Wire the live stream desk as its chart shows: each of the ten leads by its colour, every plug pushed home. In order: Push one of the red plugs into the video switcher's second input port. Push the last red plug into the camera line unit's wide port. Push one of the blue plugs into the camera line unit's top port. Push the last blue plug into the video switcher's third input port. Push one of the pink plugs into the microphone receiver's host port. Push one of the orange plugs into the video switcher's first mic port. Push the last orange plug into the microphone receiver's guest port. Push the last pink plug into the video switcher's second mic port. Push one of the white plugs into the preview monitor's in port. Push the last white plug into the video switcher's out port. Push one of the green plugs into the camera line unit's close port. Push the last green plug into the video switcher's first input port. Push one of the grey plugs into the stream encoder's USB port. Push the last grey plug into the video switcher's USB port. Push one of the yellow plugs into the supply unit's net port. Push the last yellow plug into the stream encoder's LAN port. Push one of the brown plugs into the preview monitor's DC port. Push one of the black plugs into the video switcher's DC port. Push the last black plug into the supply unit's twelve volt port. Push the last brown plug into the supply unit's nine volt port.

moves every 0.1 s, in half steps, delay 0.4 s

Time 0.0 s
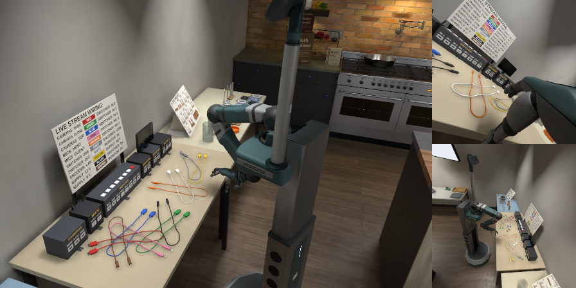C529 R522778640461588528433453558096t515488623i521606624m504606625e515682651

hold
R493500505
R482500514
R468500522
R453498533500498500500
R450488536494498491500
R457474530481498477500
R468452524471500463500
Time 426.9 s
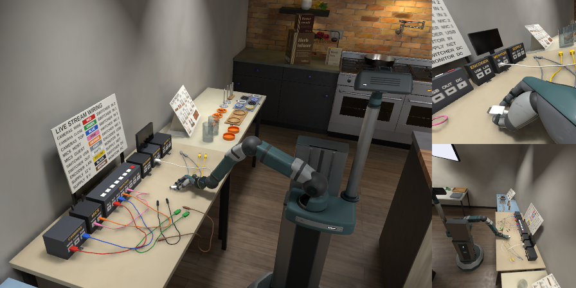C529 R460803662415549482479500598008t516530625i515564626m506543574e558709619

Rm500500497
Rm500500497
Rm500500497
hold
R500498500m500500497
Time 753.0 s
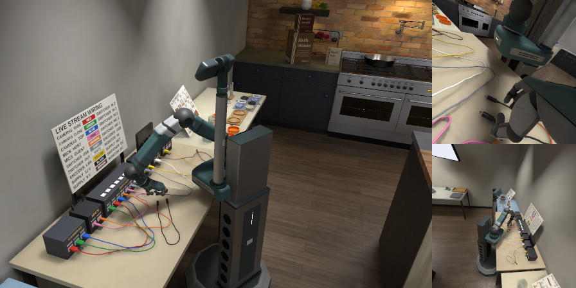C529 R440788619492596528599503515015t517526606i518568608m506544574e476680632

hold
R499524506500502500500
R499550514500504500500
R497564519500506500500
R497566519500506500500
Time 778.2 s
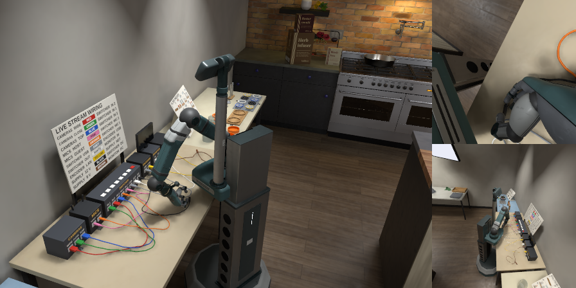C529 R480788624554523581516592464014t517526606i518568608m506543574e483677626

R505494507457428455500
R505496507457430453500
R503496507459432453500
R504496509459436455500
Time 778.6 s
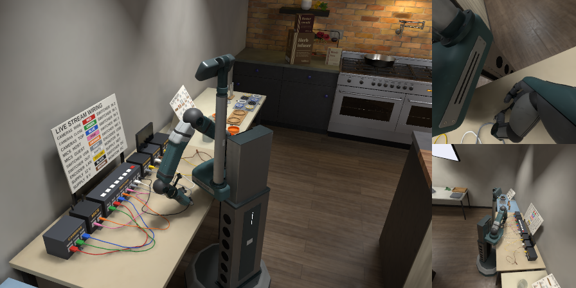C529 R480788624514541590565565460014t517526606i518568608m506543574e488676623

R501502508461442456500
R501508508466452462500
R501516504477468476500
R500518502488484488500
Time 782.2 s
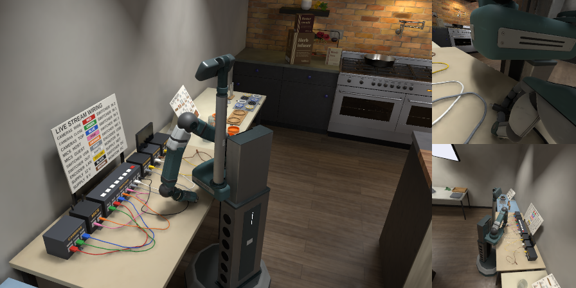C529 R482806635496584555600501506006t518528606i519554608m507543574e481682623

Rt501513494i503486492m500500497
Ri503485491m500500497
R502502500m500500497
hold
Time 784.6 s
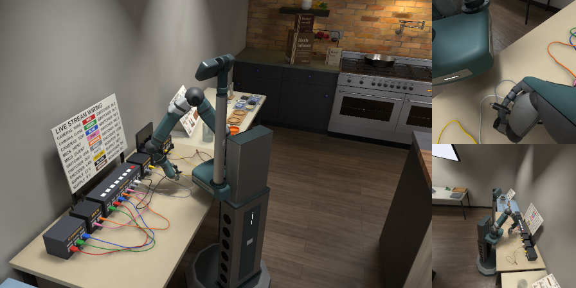C529 R463780665547562562516564425001t518533607i519555609m507545562e487663661

R474494578524588518500
R478496579521590516500
R480496579519590515500
R482496581519588515500
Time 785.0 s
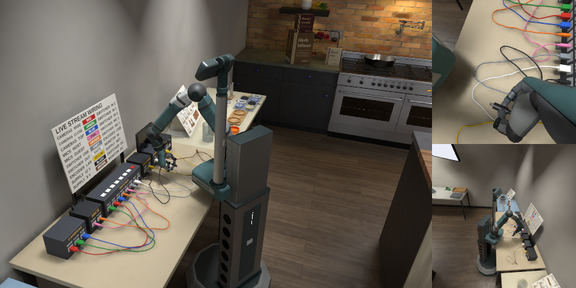C529 R456778682572561532459575448001t518533607i519555609m507545562e489662672

R487496582517588515500
R491498581515586515500
R495502580515584517500
R499504580514584518500
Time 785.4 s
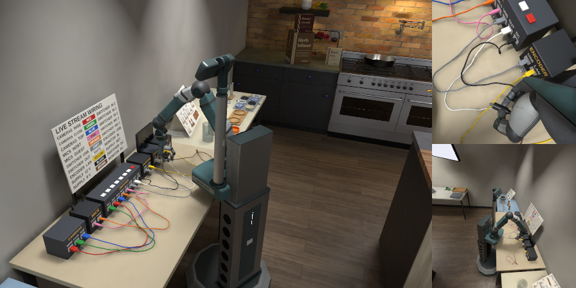C529 R452777699573568491432573499001t518534606i519555609m507545562e494661681

R503504581512584518500
R505506580512582518500
R506512578510580521500
R510518575510578521500
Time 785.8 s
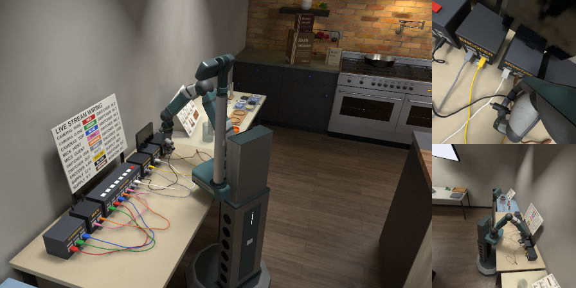C529 R449777716547578459442563551001t518534606i519555609m507545562e499660688

R514526575508576523500
R516530572506574523500
R515532568506570523500
R511538559504560522500
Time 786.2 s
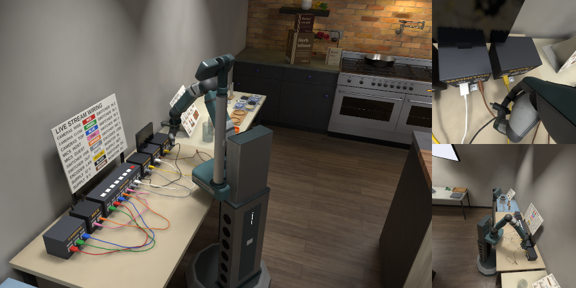C529 R448779733506585448478552583001t518534606i519555609m507545562e503660692

R500548543503538516500
R491554526503518507500
R488546512503504504500
R491532506t500510494i504483488
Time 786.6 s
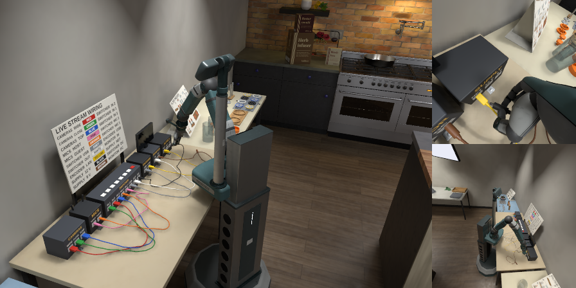C529 R449785749465585460518548586001t518534606i519555609m507545562e504662698

R496516503t499508495i503485490
Rt498503497i502489493
Rt499502498i502490494
hold
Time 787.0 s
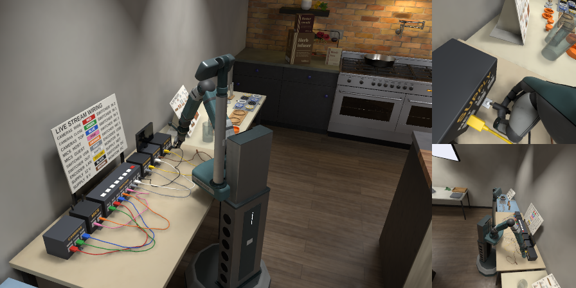C529 R447795755452582469530548582001t519534606i519555609m507545562e500667705

hold
hold
R496500501501506504500
R492500501501512508500
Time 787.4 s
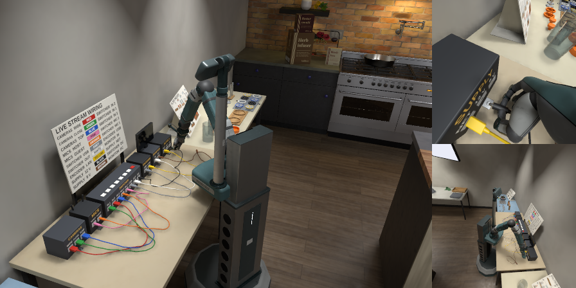C529 R447797756452582469529548583002t518533607i522555609m507545562e498669706

R490500502502514510500
R492502501502514510500
R494502501
R498500500
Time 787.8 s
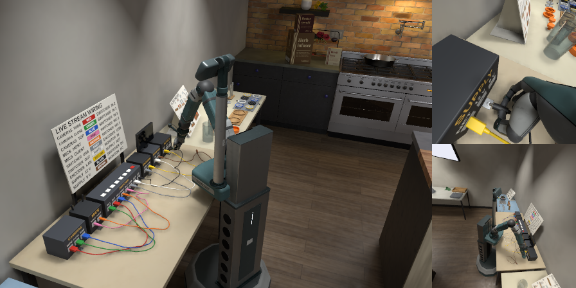C529 R446797756451582470530548582002t518533607i520555609m507545562e498669706

hold
hold
R498498502502500502500
R494498503505500505500
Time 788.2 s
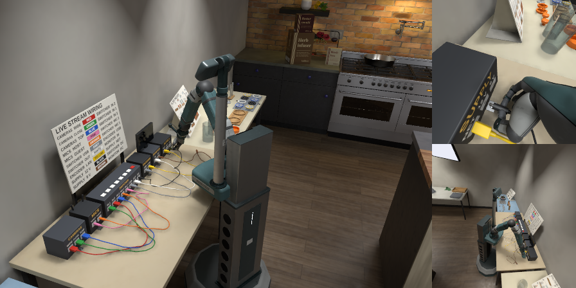C529 R444797756444579476535549580002t518533607i520555609m507545562e498669706

R493500503
R493500503
R493500503
R493500503
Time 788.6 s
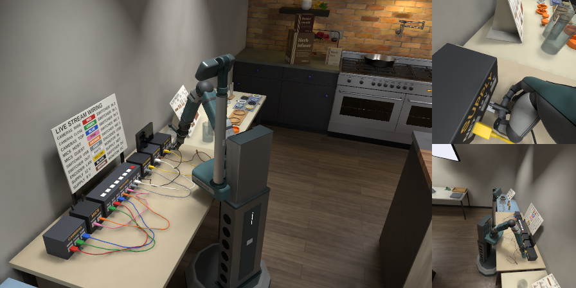C529 R444797757443579477534548581002t518533607i520555609m507545562e498669706

R492500501
R492500501
Rt501504497i501489493
R494500501t502506496i501488491
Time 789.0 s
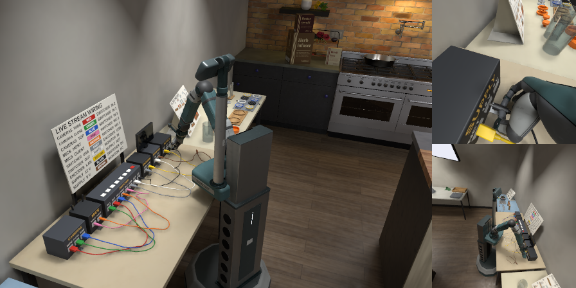C529 R442797757442578478534548581002t518533607i520555609m507545562e497669706

Rt502508496i502487491
Rt502509495i503486490
Rt502511493i503484488
R493500503
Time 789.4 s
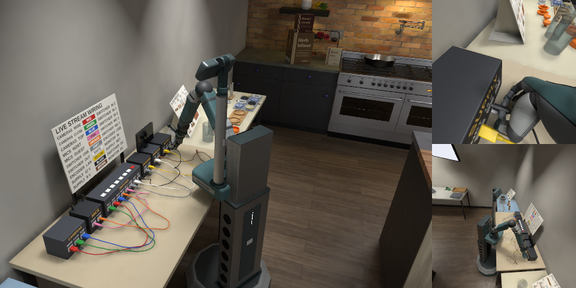C529 R441797758442578478534548581002t517533607i519554609m507545562e497670706

R489500504500498500500
R485500507t502511494i503484489
R483498507
R481498510
R479498510500498500500
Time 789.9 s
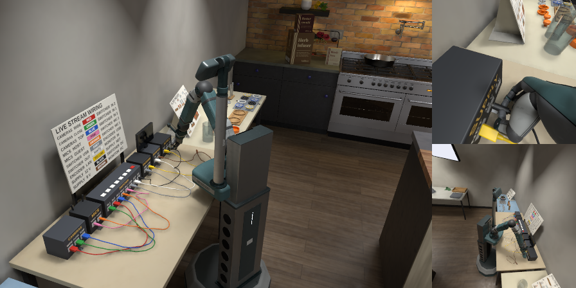C529 R441797757442578478534548581002t517533607i519555608m507545562e496670706

R485500507
Rt503512493i504485490
hold
hold
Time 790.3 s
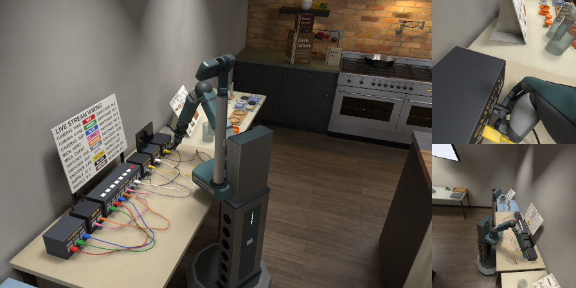C529 R439797758442578477533548581001t517534606i519555608m507545562e496671707

R493500503t502506497i502492496
R498500500t500499500i500499500
R500500498t500497500i500502500
R498500500t500495500i499503500
R498500500500500500500t500492500i499510499m500499503
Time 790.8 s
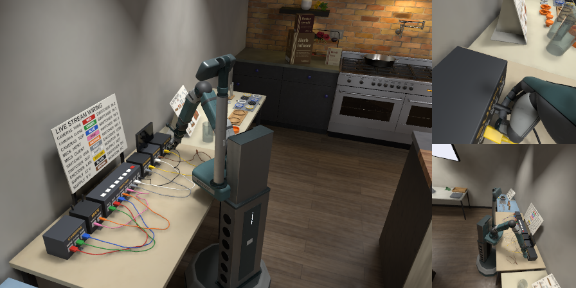C529 R439797758442578477533549581001t516534606i519555608m507545562e495671707

R502498500i499510499m500499506
R508488499t501499500i499507499
R514472497t501502500i499502500m500500506
R521454492500502500500t501503500i500499500m500500506
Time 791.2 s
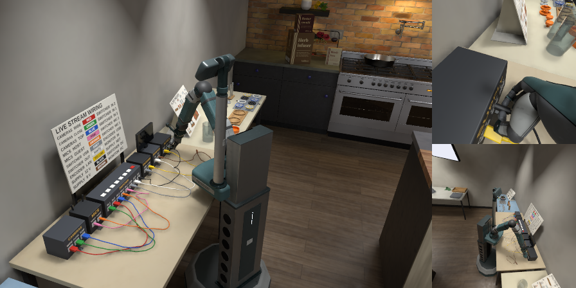C529 R439796758442578477533548581006t516530606i518558609m507545562e496670706

R530442488500504500500
R552442482495506495500m499500504
R575452476490506490500
R598470469485508486500
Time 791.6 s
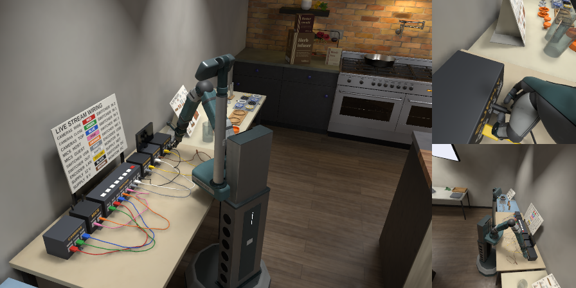C529 R441792757442578477533548581012t517528606i517566608m507544569e498668705

R617488462481512483500
R625502460479514484500
R627512460479516484500
R619526463477516486500
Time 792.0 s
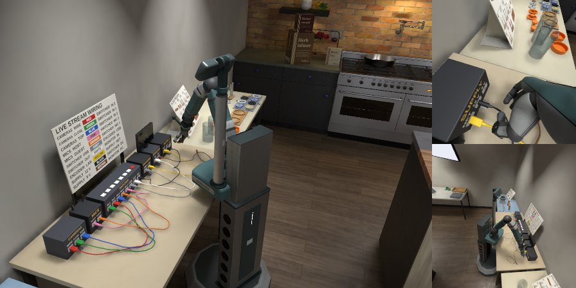C529 R454781753444580477539550577011t517529606i517566608m506544574e508660696

R606538468479516488500
R571538479486512492500
R537532489491506496500
R516520497
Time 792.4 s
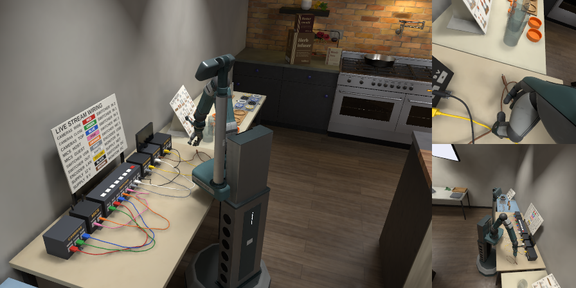C529 R480782744450582471553555564011t517529606i518566608m506544574e518655689

hold
hold
R502500500
R500502502
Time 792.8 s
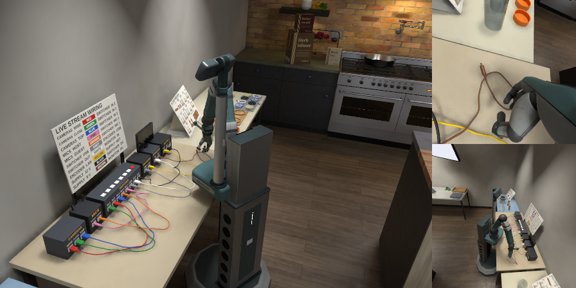C529 R493789739452581467560558555011t517529606i518566608m506544574e521656693

R501510504500502500500
R499520506
R498532511
R496540513
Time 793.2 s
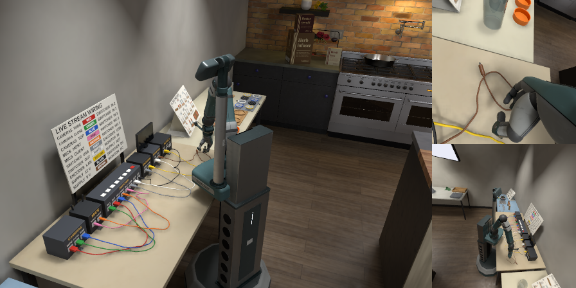C529 R493789740452581467560558555011t517529606i518566608m506544574e521656694

R498540511
R501536504
R504526501500502500500
R510518500500504500500
